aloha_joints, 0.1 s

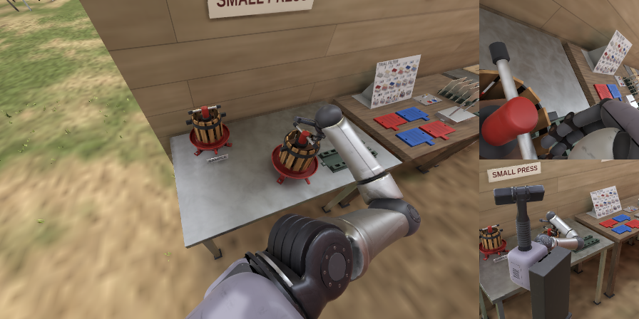R joints 128 123 71 110 -139 -93 61, 265 -592 244, 0 0 -100, 17 -99 0, 5, tips 13 32 105, 20 48 106, 5 49 106, -8 34 56. Torso joints 847. Base. Head -40 52. Camera 106 -52 713, 47 -39 -79, -64 -77 0
[2.242, 2.155, 1.232, 1.914, -2.429, -1.619, 1.058, 0.06, 0.013, 0.032, 0.105, 0.020, 0.048, 0.106, 0.005, 0.049, 0.106, -0.008, 0.034, 0.056, 0.847, 0.000, 0.000, 0.000, -0.697, 0.909]

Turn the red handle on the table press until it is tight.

[2.241, 2.108, 1.167, 2.036, -2.422, -1.703, 1.216, 0.08, 0.012, 0.030, 0.104, 0.020, 0.048, 0.106, 0.005, 0.049, 0.106, -0.008, 0.034, 0.056, 0.848, 0.000, 0.000, 0.000, -0.696, 0.909]
